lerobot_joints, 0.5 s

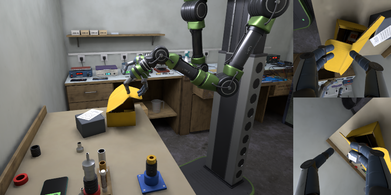R joints -5 -19 135 -57 -55 -108, 495 -304 207, 67 -24 -71, -39 69 -60, 40, tips 0 -29 146, 12 28 147, -12 28 147. L joints -30 15 106 1 -67 -159, 560 -96 175, 11 -35 -93, 95 -23 20, 38, tips 0 27 145, 12 -28 146, -12 -28 146. Torso joints 652. Base. Camera 980 751 485, -47 -81 -34, -86 50 0
{"right_j1.pos": -4.8, "right_j2.pos": -19.1, "right_j3.pos": 134.9, "right_j4.pos": -57.1, "right_j5.pos": -55.1, "right_j6.pos": -108.3, "right_grip.pos": 32, "right_thumb_x.pos": 0.0, "right_thumb_y.pos": -29.3, "right_thumb_z.pos": 145.6, "right_index_x.pos": 11.5, "right_index_y.pos": 28.1, "right_index_z.pos": 146.7, "right_middle_x.pos": -11.5, "right_middle_y.pos": 27.9, "right_middle_z.pos": 146.7, "left_j1.pos": -29.6, "left_j2.pos": 15.1, "left_j3.pos": 106.5, "left_j4.pos": 1.5, "left_j5.pos": -67.3, "left_j6.pos": -158.9, "left_grip.pos": 30, "left_thumb_x.pos": 0.0, "left_thumb_y.pos": 27.4, "left_thumb_z.pos": 145.2, "left_index_x.pos": 11.5, "left_index_y.pos": -27.9, "left_index_z.pos": 146.5, "left_middle_x.pos": -11.5, "left_middle_y.pos": -27.8, "left_middle_z.pos": 146.4, "t1.pos": 652.0, "forward.pos": 0.0, "left.pos": 0.0, "turn_left.pos": 0.0}

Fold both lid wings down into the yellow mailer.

{"right_j1.pos": -5.2, "right_j2.pos": -21.8, "right_j3.pos": 133.7, "right_j4.pos": -61.0, "right_j5.pos": -49.4, "right_j6.pos": -108.2, "right_grip.pos": 32, "right_thumb_x.pos": 0.0, "right_thumb_y.pos": -29.3, "right_thumb_z.pos": 145.5, "right_index_x.pos": 11.5, "right_index_y.pos": 28.1, "right_index_z.pos": 146.6, "right_middle_x.pos": -11.5, "right_middle_y.pos": 28.0, "right_middle_z.pos": 146.7, "left_j1.pos": -26.8, "left_j2.pos": 17.8, "left_j3.pos": 110.9, "left_j4.pos": -2.2, "left_j5.pos": -69.3, "left_j6.pos": -156.8, "left_grip.pos": 31, "left_thumb_x.pos": 0.0, "left_thumb_y.pos": 28.8, "left_thumb_z.pos": 145.2, "left_index_x.pos": 11.5, "left_index_y.pos": -28.3, "left_index_z.pos": 146.5, "left_middle_x.pos": -11.5, "left_middle_y.pos": -28.1, "left_middle_z.pos": 146.5, "t1.pos": 651.9, "forward.pos": 0.1, "left.pos": -0.1, "turn_left.pos": 0.0}
